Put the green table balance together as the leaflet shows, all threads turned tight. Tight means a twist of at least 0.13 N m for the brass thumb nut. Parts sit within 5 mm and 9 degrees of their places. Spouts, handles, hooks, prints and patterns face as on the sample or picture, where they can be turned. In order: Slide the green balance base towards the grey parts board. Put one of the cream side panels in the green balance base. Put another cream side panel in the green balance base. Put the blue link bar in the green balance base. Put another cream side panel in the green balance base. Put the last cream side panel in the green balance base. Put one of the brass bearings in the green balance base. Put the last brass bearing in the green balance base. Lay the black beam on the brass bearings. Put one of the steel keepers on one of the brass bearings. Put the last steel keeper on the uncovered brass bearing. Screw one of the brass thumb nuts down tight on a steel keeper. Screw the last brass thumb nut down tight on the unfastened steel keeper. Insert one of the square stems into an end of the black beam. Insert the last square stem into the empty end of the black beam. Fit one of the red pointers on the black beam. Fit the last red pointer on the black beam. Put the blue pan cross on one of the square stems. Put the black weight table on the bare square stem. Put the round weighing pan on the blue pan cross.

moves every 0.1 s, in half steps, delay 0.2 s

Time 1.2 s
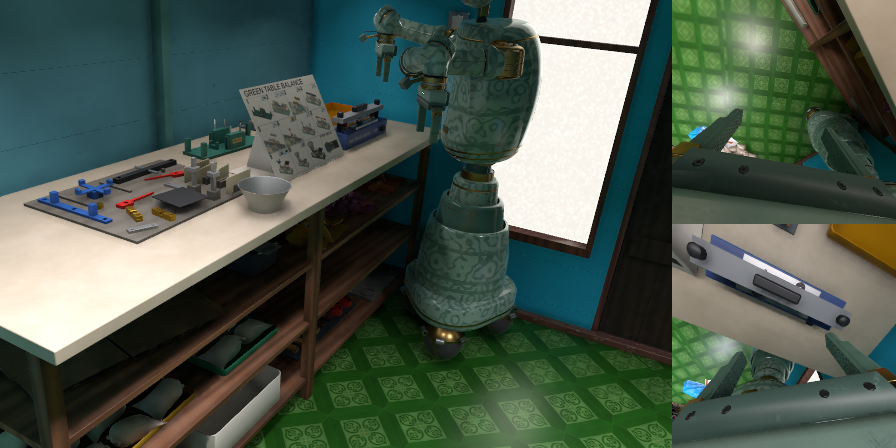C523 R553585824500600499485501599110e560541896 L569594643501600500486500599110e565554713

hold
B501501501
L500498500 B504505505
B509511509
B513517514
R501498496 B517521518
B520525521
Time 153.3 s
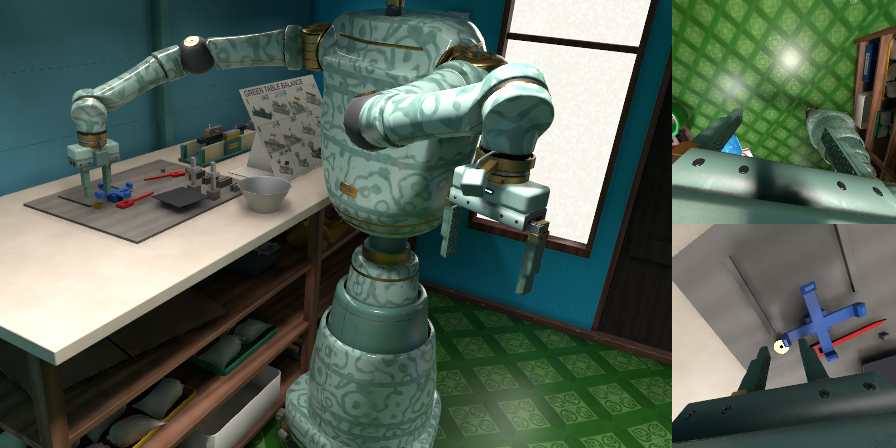C523 R360634602500600500569500572040e417549635 L553582422500600501436500577110e518547481

R502524492497534499500
R503528494497528499500
R502526496498516501500
R502520499
R500514500500502500460
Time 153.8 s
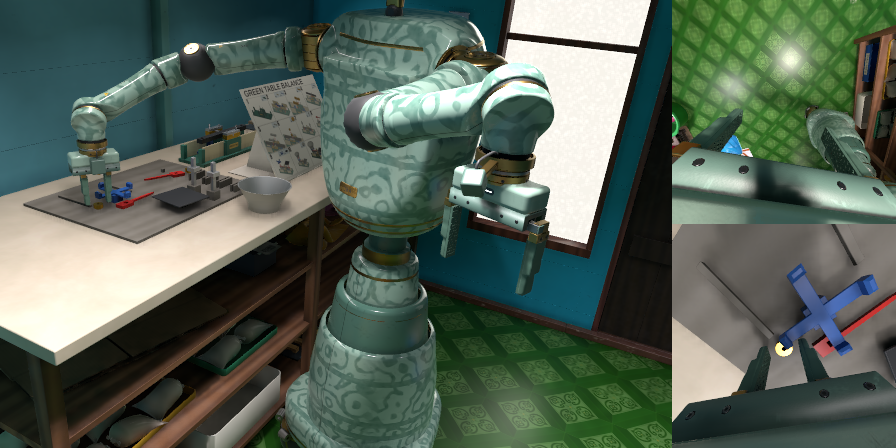C523 R360639600501600498583500555040e418553632 L553582422500600501436500577110e518547481

hold
hold
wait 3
R500494500
R501482502
R501464502
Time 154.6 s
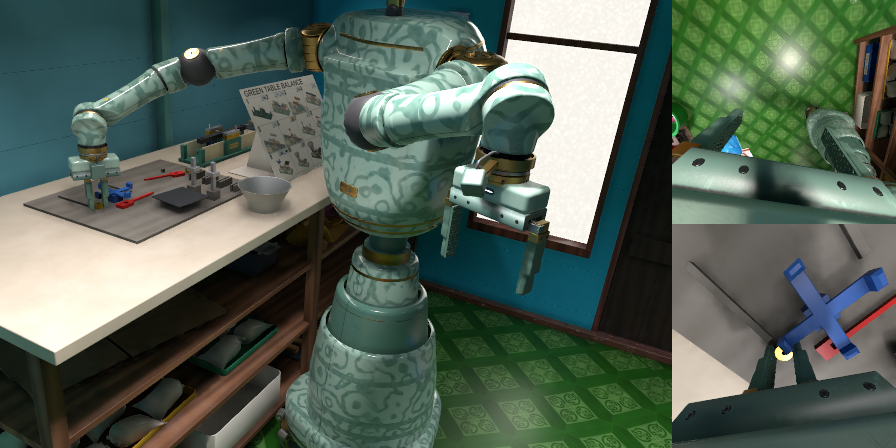C523 R360642600501600498585501552023e418556630 L553582422500600501436500577110e518548481

R503450505
R509444523500504500500
R514448545500508500500
R521460573500512500500
R528472597500514500500
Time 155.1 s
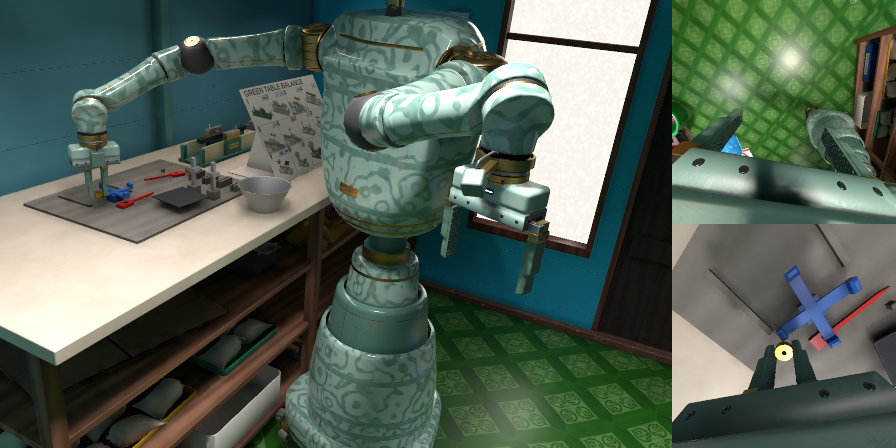C523 R361633602500600498586501552023e417548637 L553582422500600501436500577110e518547481

R535480613500518500500
R538484621499520498500
R539486623501520497500
R539486623502518499500
R539486623502520499500
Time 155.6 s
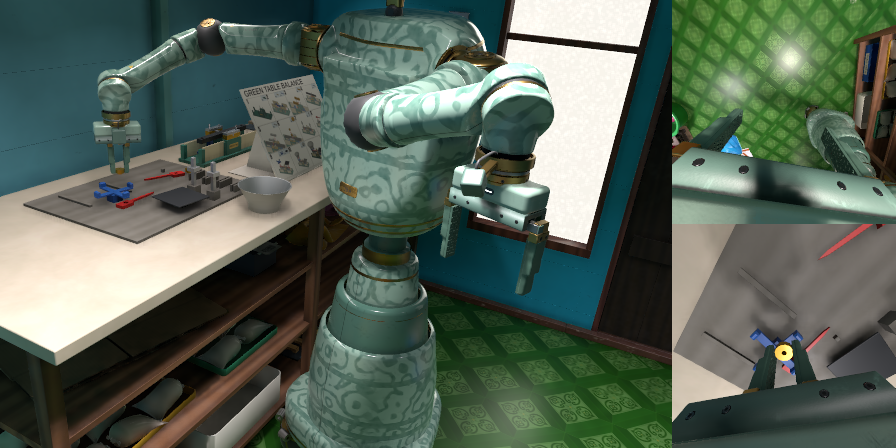C523 R367626624499600498591502541023e424540664 L553582422500600501436500577110e518547481

R539486623502520499500
R539486623502520499500
R539486623502520499500
R537486624502520499500
R536486622502520499500
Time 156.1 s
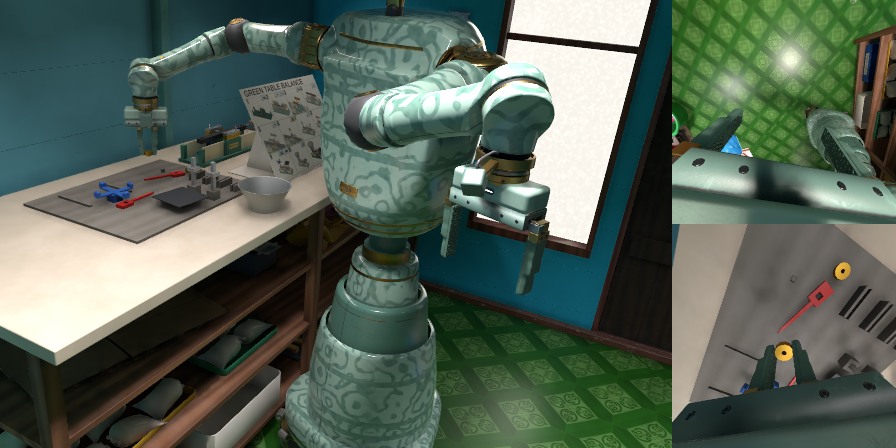C523 R377622656499600498597501524023e440541687 L553582422500600501436500577110e518547481

R538486621502520499500e560510539
R538486621500520500500e557512534
R538486621500520500500e551508528
R538486621502518499500e540502521
R538486621502518499500e531500514
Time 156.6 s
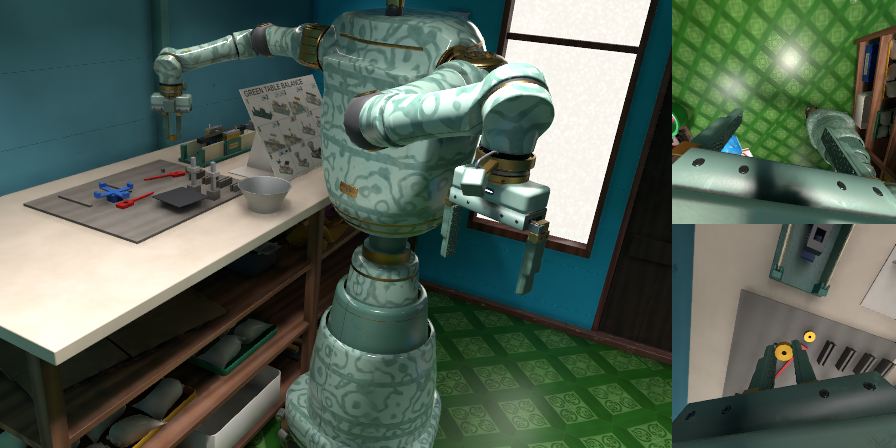C523 R387618691499600499600501505023e457544699 L553582422500600501436500577110e518547481

R538486621502520499500e522500510
R537488620502520499500
R536490615502520499500
R529494599503516501500
R524500578503512501500
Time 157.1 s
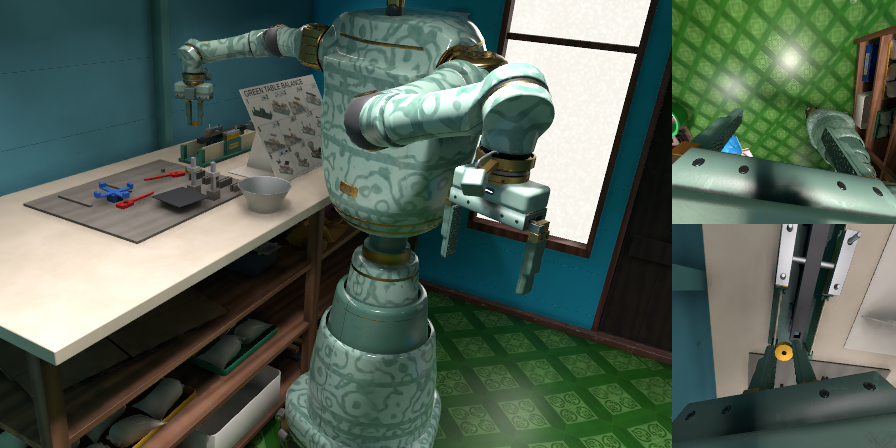C523 R397615723500600499599500487023e464544703 L553582422500600501436500577110e518547481

R515504549503508501500
R506506527
R502504511
hold
hold
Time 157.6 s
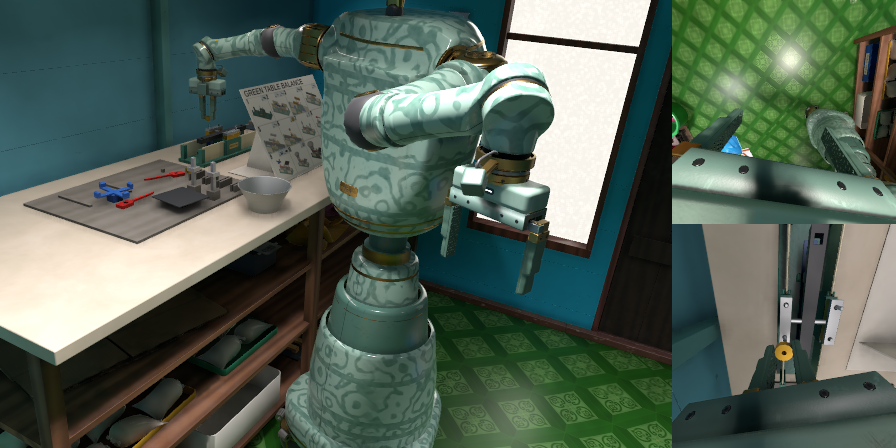C523 R402616740499600500597500477023e461545701 L553582422500600501436500577110e518547481

hold
hold
R499500498
R499502498
hold
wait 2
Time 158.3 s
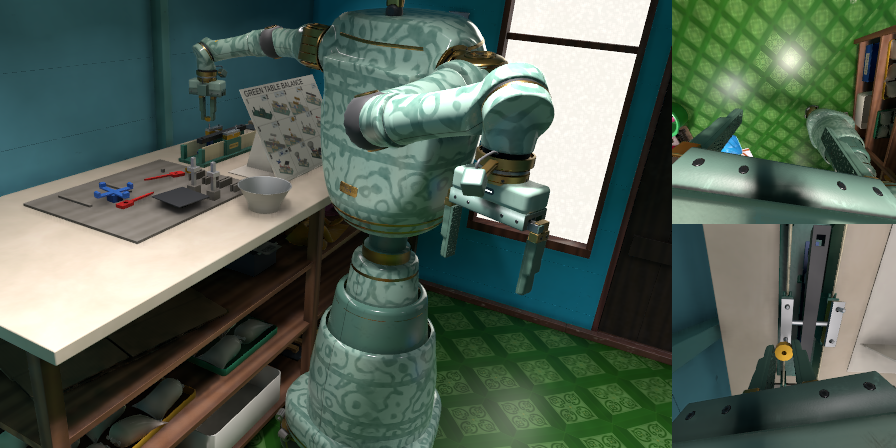C523 R402617741499600500597501477023e460545701 L553582422500600501436500577110e518547481

R503500501
R507500500498502501500
R507504500497502502500
R504508500
R500510500
R500510500
R500510500
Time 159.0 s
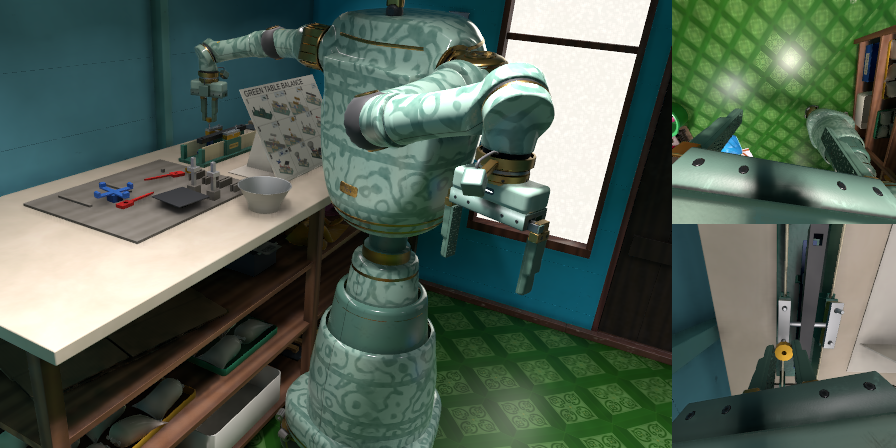C523 R403618741499600499597501476023e461546702 L553582422500600501436500577110e518547481

R501510502
R501510502
R503510501
R500508500
R500506500
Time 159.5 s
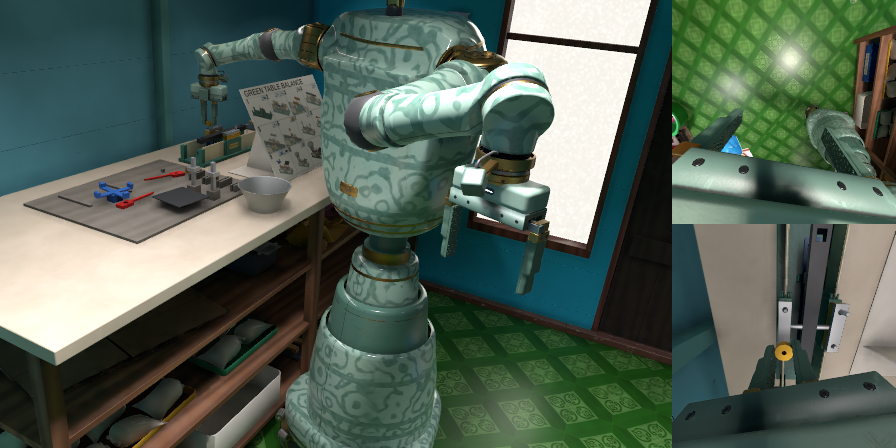C523 R403621741499600499597501476023e460547701 L553582422500600501436500577110e518547481

R500498500
hold
hold
hold
hold
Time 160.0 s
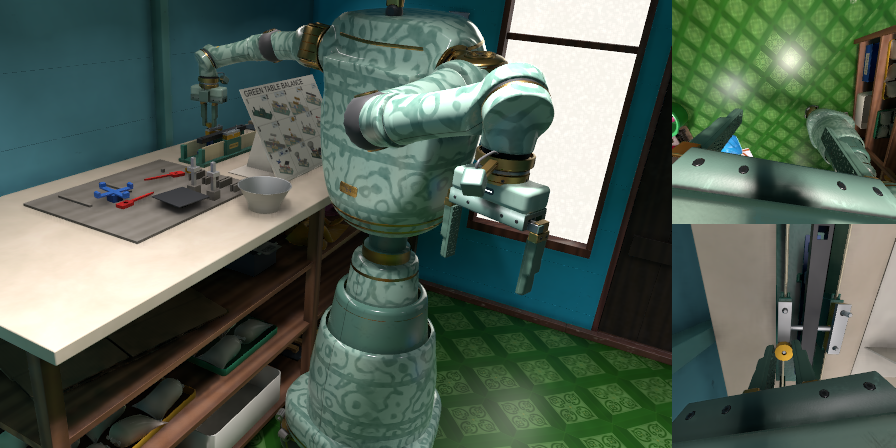C523 R403622741499600498597501476023e460548701 L553582422500600501436500577110e518547481

hold
R502498499500544500500
R502498499500588500500
R502498499500610500500
R502498499500610500500
R502498499500612500500e501508502
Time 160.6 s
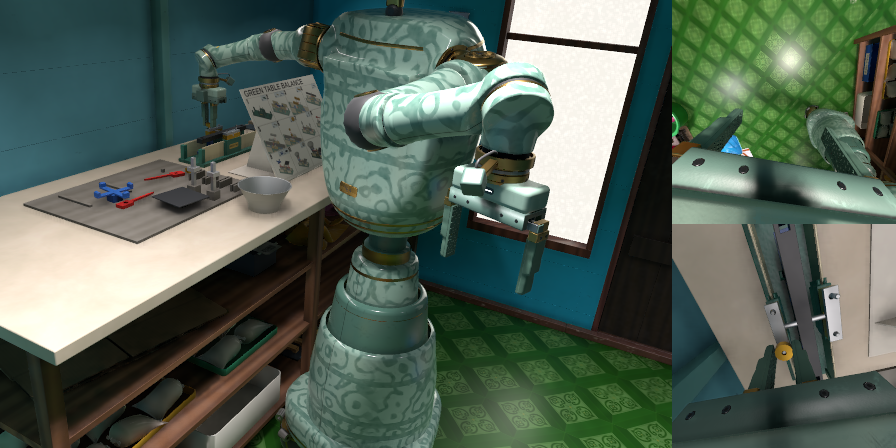C523 R403622741499600498586500448023e460547701 L553582422500600501436500577110e518547481

R502498499500610500500
R502498499500610500500
R502498499500610500500
R502498499500610500500
R502498499500610500500e499508503
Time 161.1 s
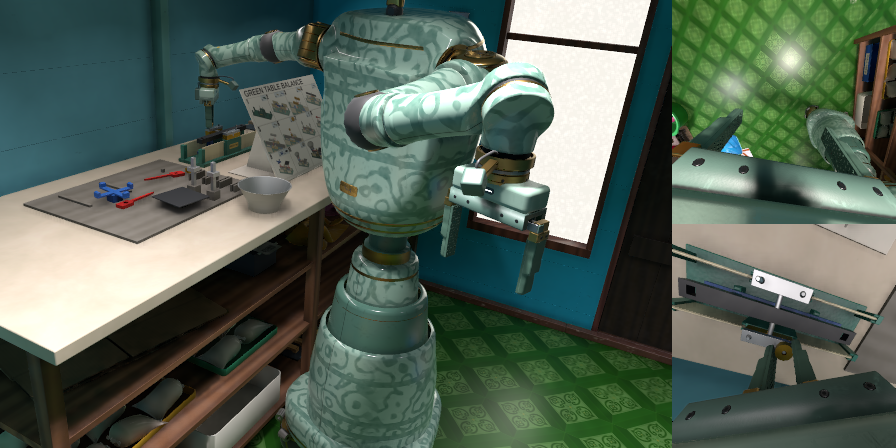C523 R403622741498600498493498400023e461548701 L553582422500600501436500577110e518547481

R502498499500610500500
R499498498500610500500
R499498498500610500500
R499498498500610500500e502508499
R500498500499608498500
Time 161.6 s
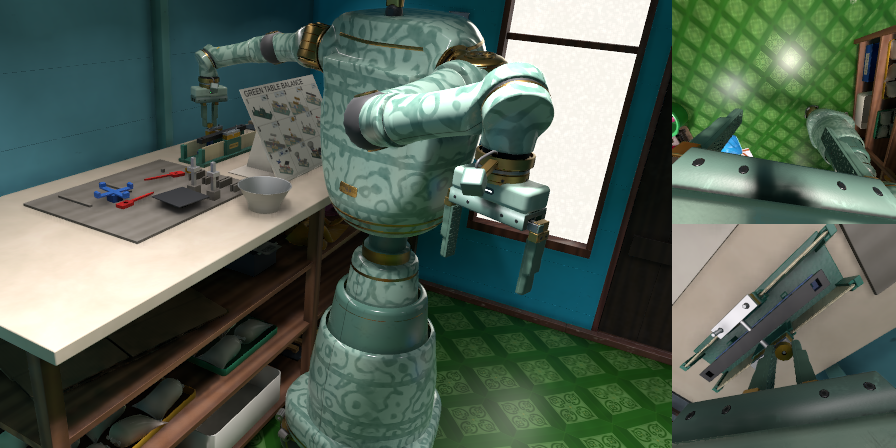C523 R403622741498600498418498443023e461549701 L553582422500600500436500577110e518547481

R500498500500610500500
R500498500500612500500
R500498500499612498500
R500498500500610500500e497510499
R500498500500610500500
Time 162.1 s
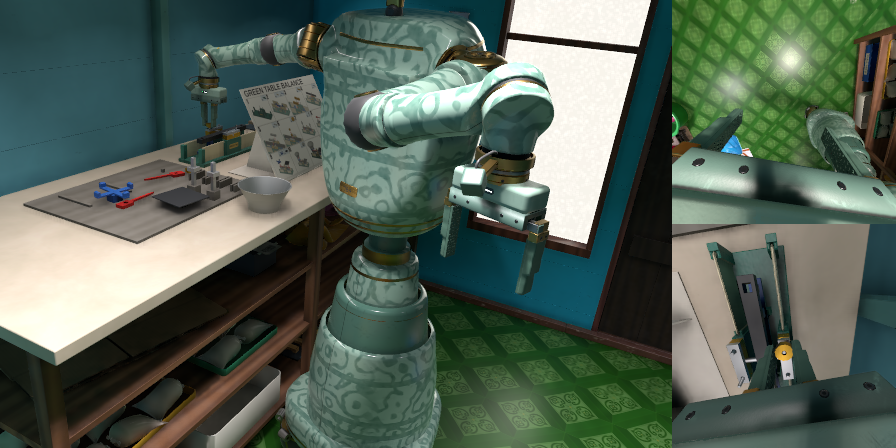C523 R403622741498600498412499547023e461550701 L553582422500600501436500577110e518547481

R500498500499608498500
R500498500499610498500
R500498500500610500500
R500498500500610500500e504510500
R502498499500610500500
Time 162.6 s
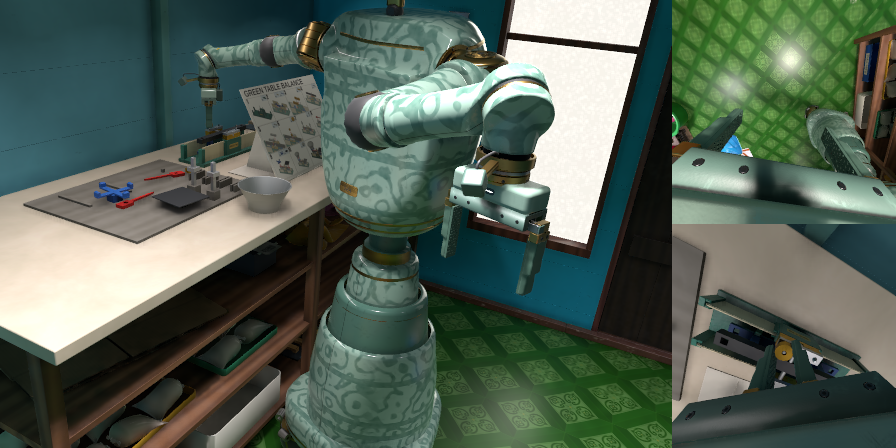C523 R403622741499600498482501598023e460552700 L553582422500600501436500577110e518547481

R502498499500602500500
R502498499500566500500
R502498499500526500500
hold
hold
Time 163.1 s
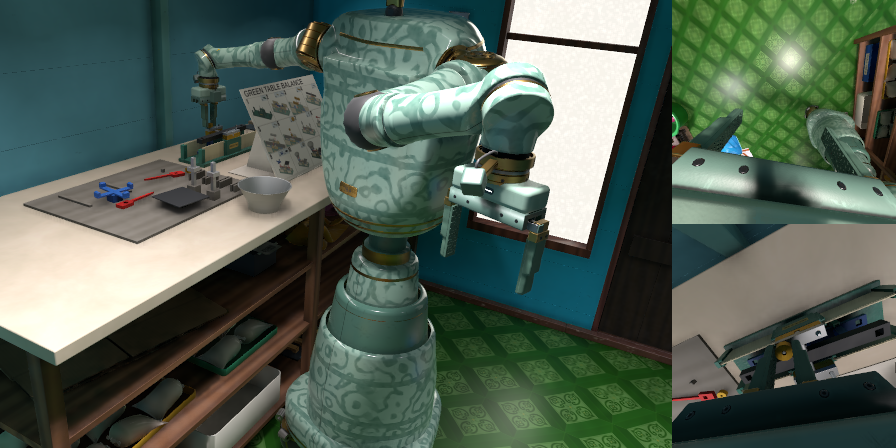C523 R403622741498600499564502577023e461553700 L553582422500600500436500577110e518547481

R500498500500500500510
R502498499500500500508
R502500499500492500500
R501500502500454500500
R501500502500414500500
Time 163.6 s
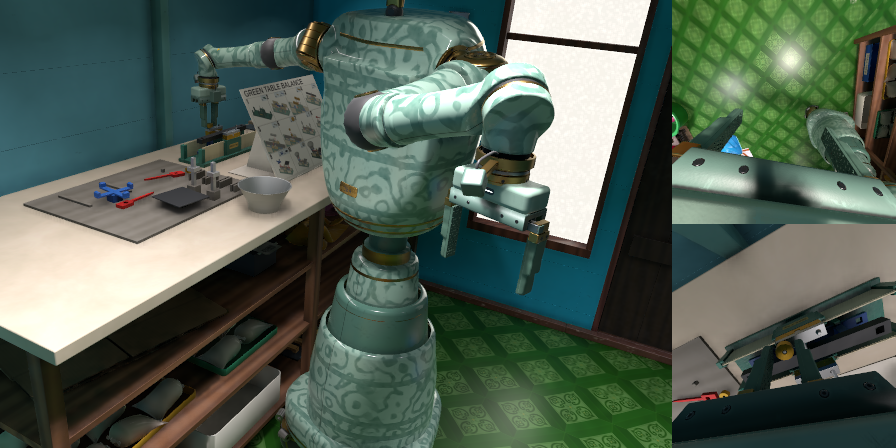C523 R403622741498600499565502576031e461553700 L553582422500600501436500577110e518547481

R500498500500392500500
R502498499500386500500e497498502
R502500499500386500500
R503500501500388500500
R501500502500388500500
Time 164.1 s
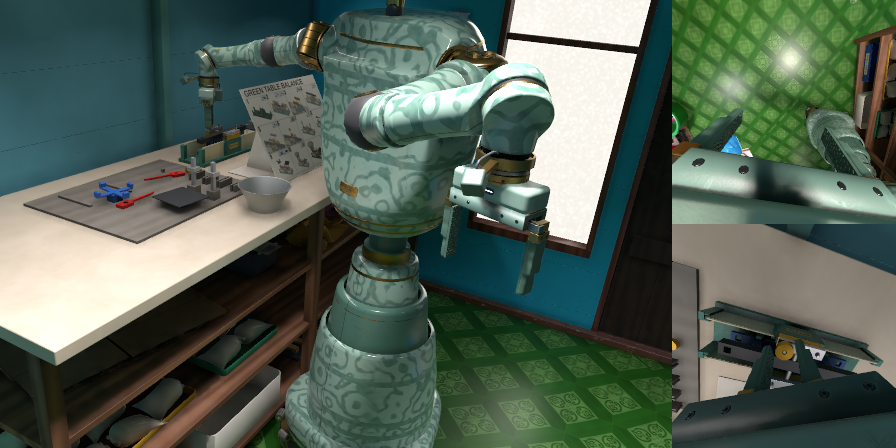C523 R403622741498600498498502600031e461552701 L553582422500600501436500577110e518547481

R500498500500388500500e500498500
R500500500500388500500
R500500500500386500500
R501498502500388500500
R500498500500388500500
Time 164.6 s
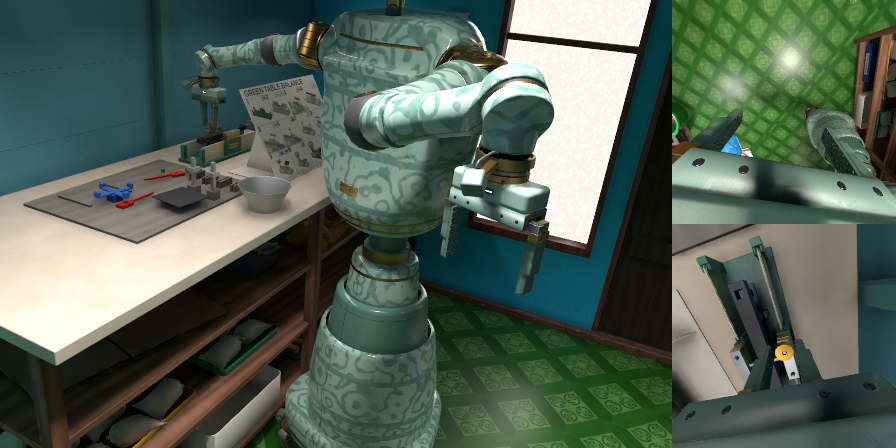C523 R403622741499600498409499542031e461551701 L553582422500600501436500577110e518548481

R500500500500386500500e502500499
R500500500500386500500
R501500502498386501500
R501498502500386500500
R502498499500386500500
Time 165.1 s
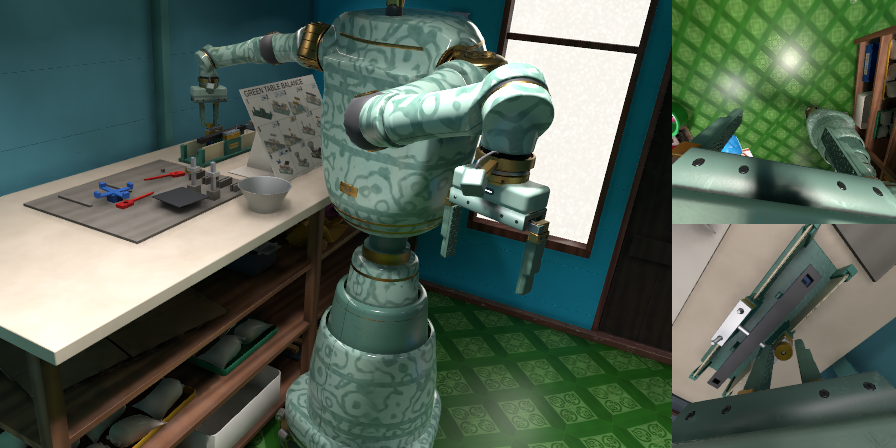C523 R403622741499600498416498445031e460550701 L553582422500600501436500577110e518548481

R502498499500388500500e504504502
R500500500498388501500
R500500500498390501500
R501500502500388500500
R500498500500386500500
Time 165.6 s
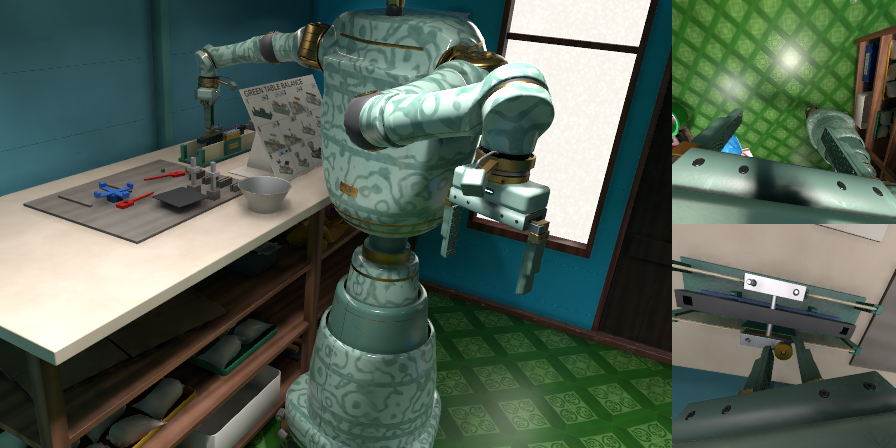C523 R403622741499600498493498400031e460549701 L553582422500600501436500577110e518548481

R500498500500386500500
R500500500500386500500e500502500
R501500502500388500500
R500500500498388501500
R502498499500388500500
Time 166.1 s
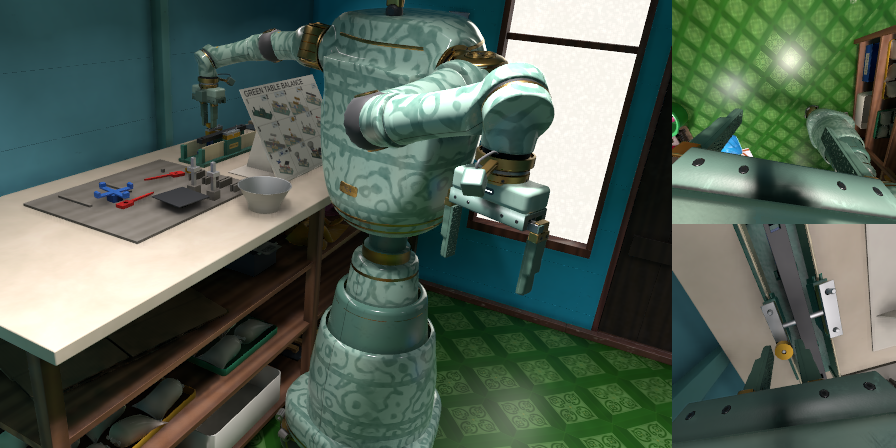C523 R403622741499600499587500451031e460548701 L553582422500600501436500577110e518547481

R502498499500396500500
R503498501500434500500
R500500500500474500500
hold
R500500500500500500489
